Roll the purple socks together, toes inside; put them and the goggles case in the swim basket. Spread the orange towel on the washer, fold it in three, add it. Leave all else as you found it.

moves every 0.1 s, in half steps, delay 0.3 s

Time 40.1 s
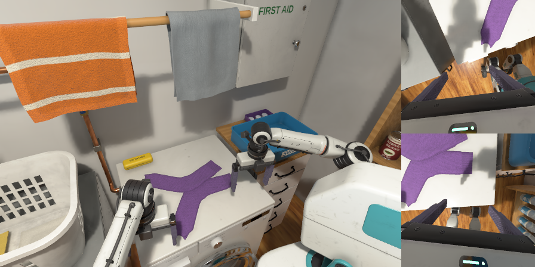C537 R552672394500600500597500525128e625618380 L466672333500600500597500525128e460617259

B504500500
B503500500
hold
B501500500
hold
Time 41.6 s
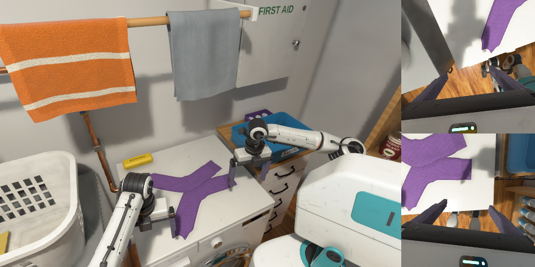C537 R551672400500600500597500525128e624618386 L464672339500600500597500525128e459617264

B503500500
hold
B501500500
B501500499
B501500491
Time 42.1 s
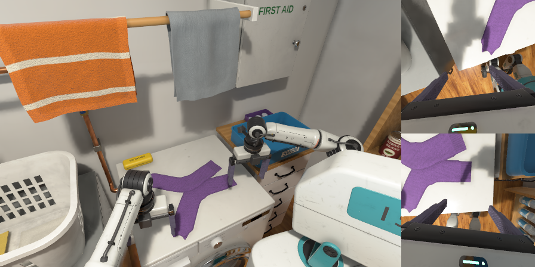C537 R550672402500600500597500525128e623618388 L464672341500600500597500525128e458617267

B500500500
hold
hold
hold
hold
hold
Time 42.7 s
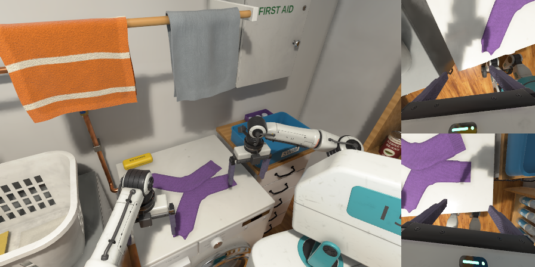C537 R550672402500600500597500525128e623618389 L464672341500600500597500525128e458617267

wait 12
B499500500
B498500500
B500500500
hold
hold
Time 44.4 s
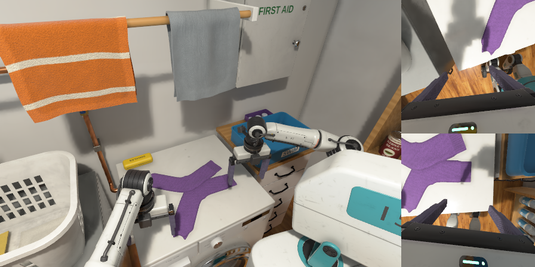C537 R550672402500600500597500525128e623618388 L464672341500600500597500525128e458617267

B500500502
B500500505
B500500508
B500500508
B500500500
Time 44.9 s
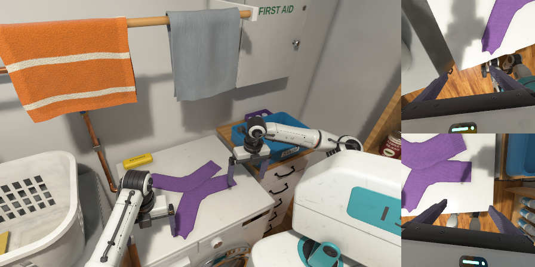C537 R550672402500600500597500525128e623618389 L464672340500600500597500526128e458617267

R500494500 L500494500
R504482503e502482500 L502482502e500480502
R502464500e502464500 L500466502e500462502
R500452498e500454500 L500452500e500454500
R498448500e496454497 L500448498e502454498
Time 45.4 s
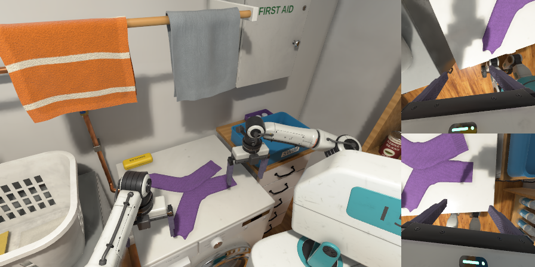C537 R549671402500600500596500526128e622618389 L463671339500600500596500526128e459617265

R498452500e496456497 L500452498e502456498
R498458500e498458500 L500458500e500460500
R500460500e500460500 L500460500e500460500
R500462500e502460500 L498462500e500460500
R500466500e502462502 L500466500e498462500
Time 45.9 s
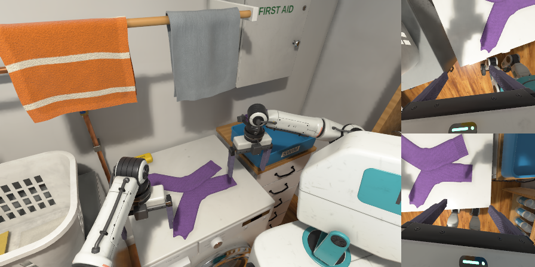C537 R549658401500600500596500526128e621606389 L463658339500600500596500526128e459606265

R500476500e503466505 L500476500e496468499
hold
hold
hold
hold
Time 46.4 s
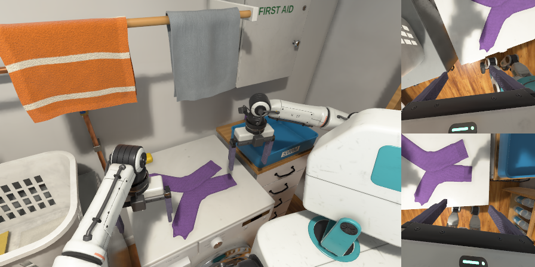C537 R549650401500600500597500526128e622596389 L463650339500600500596500527128e459595265

hold
B500500498
B500500490
B500500477
B500500463
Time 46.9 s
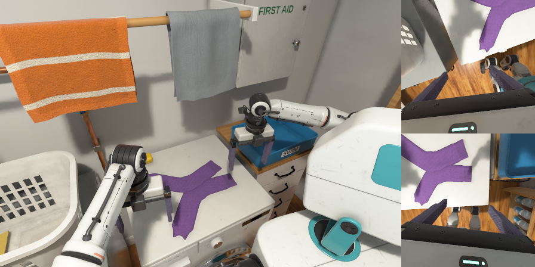C537 R549650401500600500597500526128e622595389 L463650339500600500596500526128e459595265

R504500503 L502500502 B500500450
B500500440
L502498502 B500500433
B500500429
B500500427
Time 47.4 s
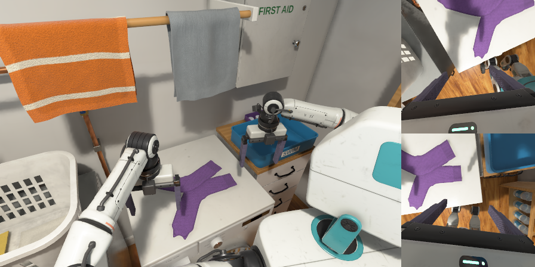C537 R563650405500600500599500514128e631595384 L470650354500600500599500514128e456595278

B500500428
B500500432
B500500439
B500500450
B500500462
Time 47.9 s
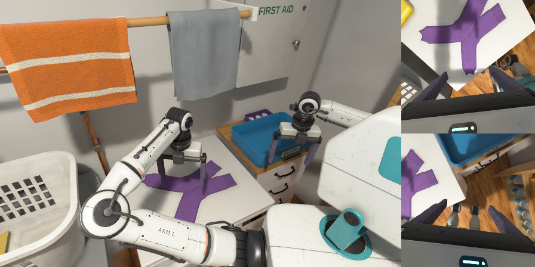C537 R592650406500600500599500487128e653596368 L489650382500600500599500487128e456595312

B500500475
R498498500 L498500498 B500500489
L496500497
R496500499
hold
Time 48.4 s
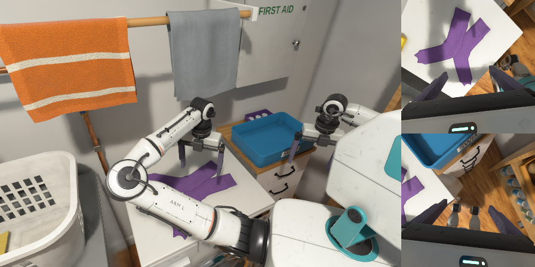C537 R609650403500600500596500472128e665596354 L503650395500600500596500472128e461595333

hold
hold
hold
R459500463481526519460 L488514488500500500460
R416498426460552538460 L477528476500500500460
R404490414451562543460 L474534472500498498460
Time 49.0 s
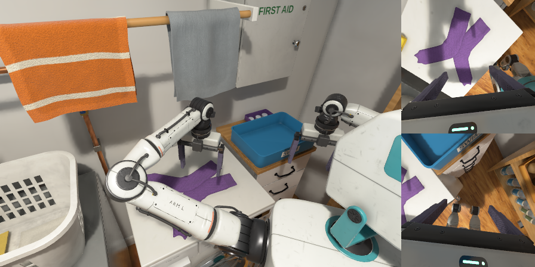C537 R608650403500600500596500472128e664595354 L503650394500600500596500472128e460595333

R408480417446560538461e528528504 L476534472
R417464422440560533500e526524502 L476534470498500500460
R422452429435558528500e528526500 L474534470498500500460
R431442437432556524500e528526500 L474534472498498500467
R438434446428552521500e529524498 L474534472
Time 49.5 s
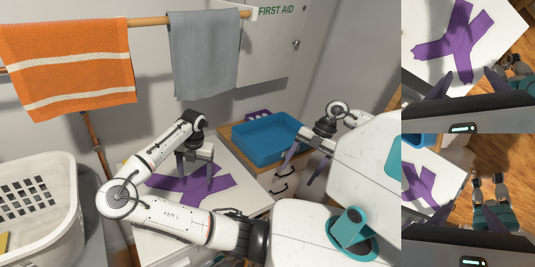C537 R587647384463588472571507429088e668601356 L497658388502600500596499473085e456603327

R448426456425548517500 L474534472
R455422465421544512500 L474532472500500500500
R463418476420540510500 L474532472
R470418485418536507500 L474532472500498500500
R478420497416532505500e524516492 L474532474
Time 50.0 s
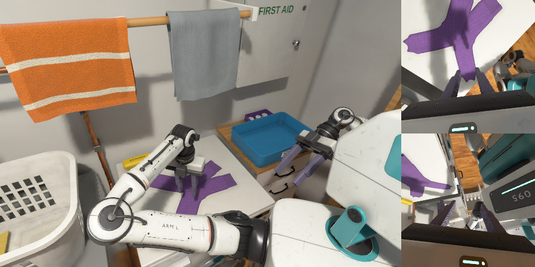C537 R570630369429552452531462413076e675607355 L490667380502600499596498474045e455606315

R485422504414528505500e524512490 L474532474500498498500
R490424513413522503500e522514491 L471532477
R495428519413518503500e522514491 L467530479
R501434531413514503500 L464530484498500500500
R507440535411510502500 L461528488
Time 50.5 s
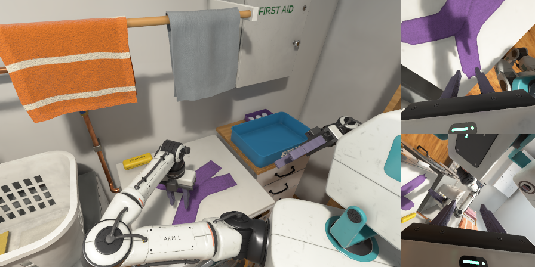C537 R564608368412508453513409460076e682612354 L483676373504600500597496475045e457607302

R510446540411508502500 L460526494500498500500
R511452544411506502500e520510489 L462524500500498500500
R515462549412500505500e516506490 L467516515
R516472553412498505500e515514492 L471510530500500500500
R520480556410496506500e518516491 L474506538498498500500
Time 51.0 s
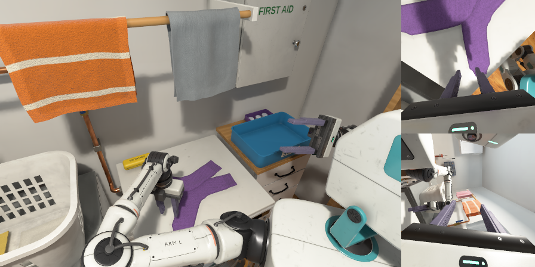C537 R565592377408473472514409539076e687616351 L473684370505600499597495476045e459608296

R522484554410494506500 L475502541
R520494554412492509500 L475500543
R520504554413490511500 L475502545502500498500
R522512554413488513500e514512490 L475502547500498498500
R522518552413486515500e514506488 L475502545
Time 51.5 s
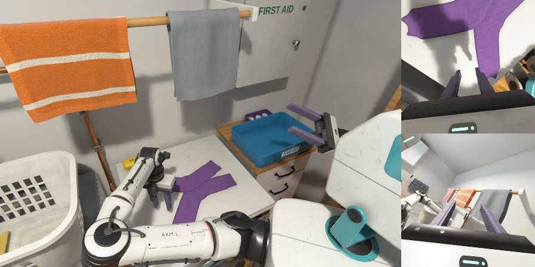C537 R570585391410456500515470594076e692618348 L465686379505600498597494477045e456610304

R521526548415486515500 L475502543
R520534544415486515500 L475502543
R518540537414486517500e514512488 L475502543500498498500
R515546533414484521500e516516488 L475502545
R514550528414484521500e514518490 L473502544
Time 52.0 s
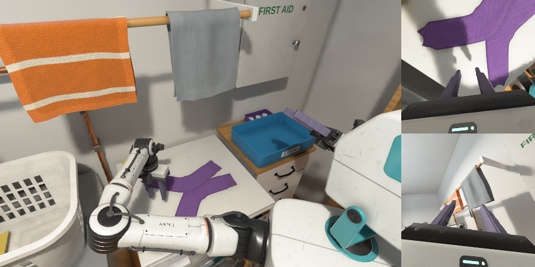C537 R576590405415456527501551586076e696622346 L458686391507600498597493478045e452613316

R514552525416484521500e514514488 L473502544
R512556516415486523500e514508486 L475502545
R509562507415486523500e512504486 L475502545500498500500
R506562501417486526500 L475502545
R507562497417486526500 L473502542
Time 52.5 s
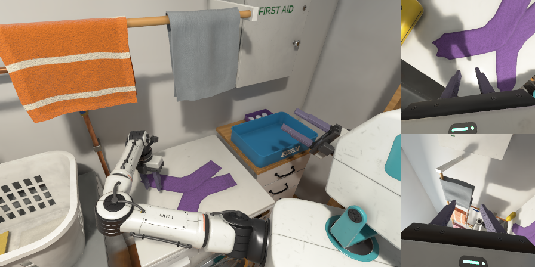C537 R580604413417469546477595521076e700626342 L451687403508600498597492479045e450618328

R504562488415486525500 L473502542
R501560482415486525500 L475502545
R498558471415488525500 L475502545
R497558467415488525500 L473502544
R496554463417488528500 L473502544502500500500
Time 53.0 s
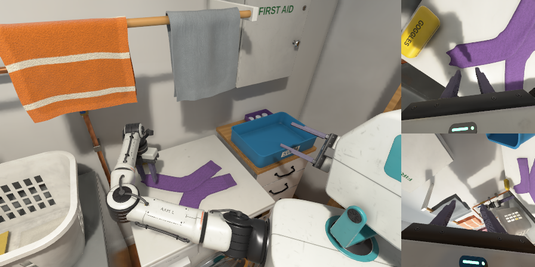C537 R582620411415489552457572445076e703628338 L445687415509600498597491479045e451627341

R498552463421490524500 L477502543
R499532478451494515500 L486502526
R499510492
hold
hold
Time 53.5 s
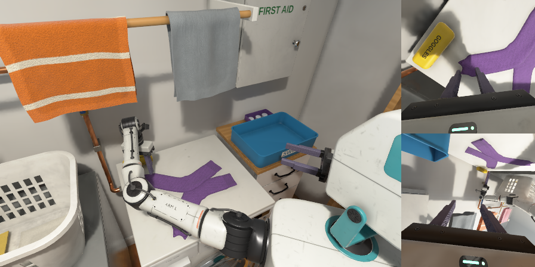C537 R581635402411505545455503411076e706628335 L438688426510600498597490479045e456638357

L498538500
L496574499
L496572499
L498548500
L500522500
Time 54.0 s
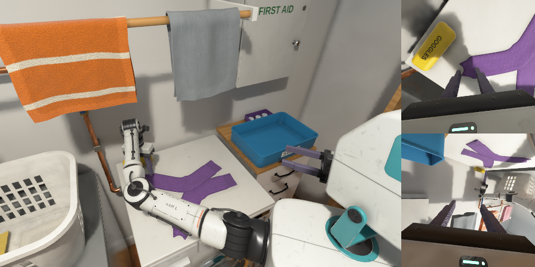C537 R581635402411505544455501410076e706628334 L438694426509600498597491479045e456639358

L500516500
hold
hold
L500514498498500498460
L500512498498500498460
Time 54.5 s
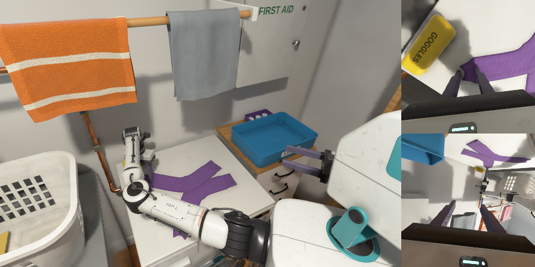C537 R581635402411505545455501410076e706628335 L437701426508600499598492479044e455639356

L499510496498500498460
L501506496497500495460
hold
L502504502
L502502502500500500500
hold
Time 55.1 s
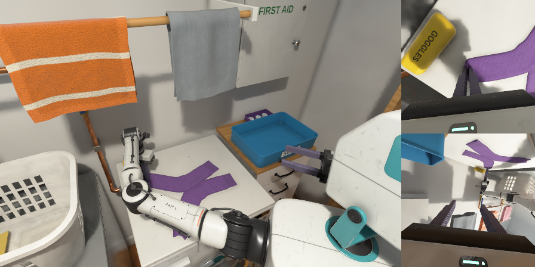C537 R581635402411505544456501410076e706628335 L437701426508600499597491479004e455639356

hold
hold
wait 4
L512466500500502500500
L525432496502508498500
L537424483505520497500
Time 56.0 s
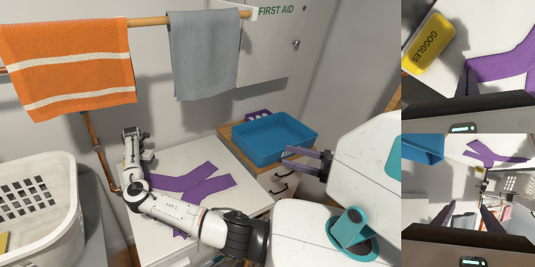C537 R581635402411505545455501410076e706628335 L437701426509600498597491479003e455639356

L547436473505532495500
L556450462507542491500
L565458458510548489500
L568460452510550489500
L570460454508552489500
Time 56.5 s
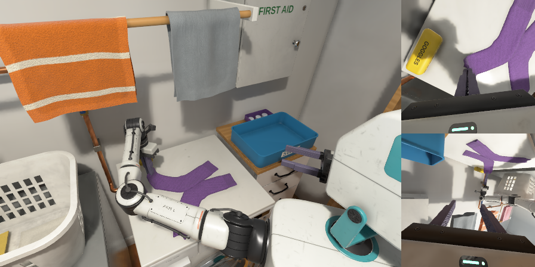C537 R581635402411505544456501410076e706628335 L446685422511599500592490462003e453634351

L568460454508552489500e496480459
L568462454508552487500
L570466452510552487500
L572470454510552489500
L576482455510552489500
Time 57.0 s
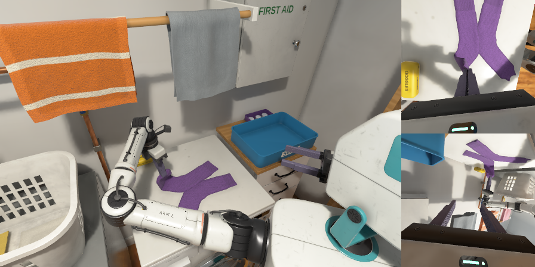C537 R581635402411505544456501410076e706628335 L464674409519598501564489424003e450622336

L578494455508552489500
L566506454508552489500
L550520451510550489500
L525538443510548489500
L504552438507544491500
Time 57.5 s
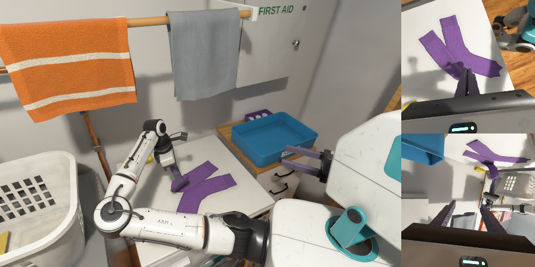C537 R581635402411505544456501410076e706628335 L484670396528596498519492402003e450620326

L492564434505532495500
L486570431505520497500
L487566437502510498500
L490560448
L490554460
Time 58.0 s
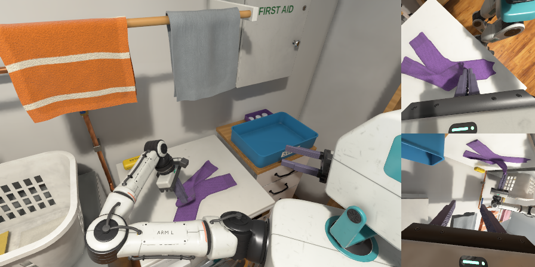C537 R581635402411505544456501410076e706628334 L488683380534594493482499402003e451619313

L493548469
L495528481
hold
hold
hold
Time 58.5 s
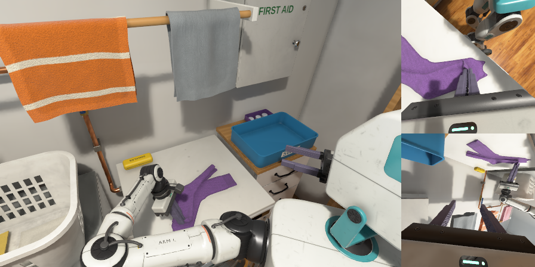C537 R581635402411505544456501410076e706628334 L485698368534594493480500402003e455618300

L500502500
L500502500500500500540
L500500498500500500540
L499498496500500500540
L496498485500502500540
L496498475500502500535
L494498463500500500500
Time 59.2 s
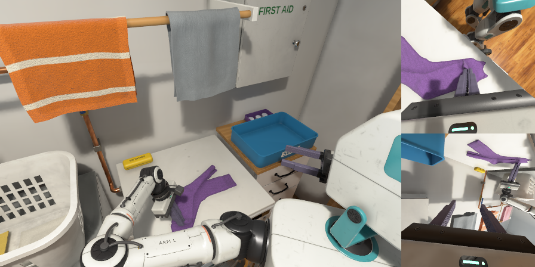C537 R581635402411505545455501410076e706628334 L485698368534594493480500402014e455618300

L492494460
L496474475
L500456502
L508452540
L514458567e470506564
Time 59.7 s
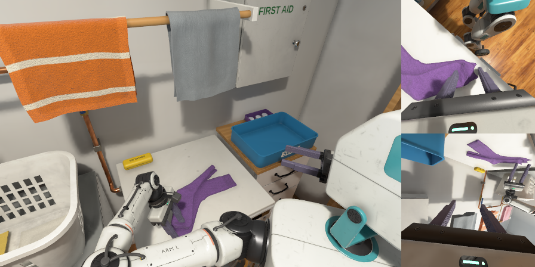C537 R581635402411505544456501410076e706628335 L483696360534594493479500402060e458616292

L510474550e476510549
hold
hold
L500502500
L500508500
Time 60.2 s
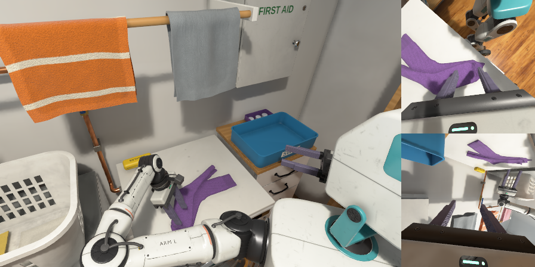C537 R581636402411505545455501410076e706628334 L485686370534594493479500402060e455616300

L499536496499496496500
L499566492499492494500
L499566496
L500546498
L500522500
